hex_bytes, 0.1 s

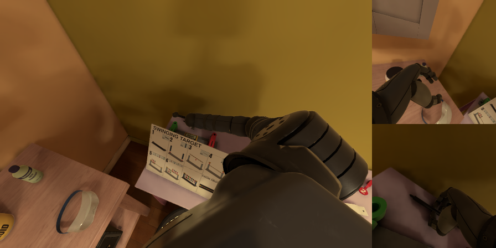R 56 779 546, 0 100 1, 38 -1 93, 1, tips 17 34 107, 19 56 108, 6 43 74, -10 40 66, -22 39 59. L -497 432 3, 48 58 66, 82 -1 -58, 38, tips 15 -20 124, 24 -73 126, 6 -73 125, -10 -40 66, -21 -39 59. Base. Head -40 54. Camera 775, 0 81 58, 100 0 0

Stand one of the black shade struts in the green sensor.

7FE7FD7EA800800800FE68068157F58057EE7F58008007EC8008007F380A7FC7EA8008008008008008009AF800800800800800800800800800800800800800800800800800800800800
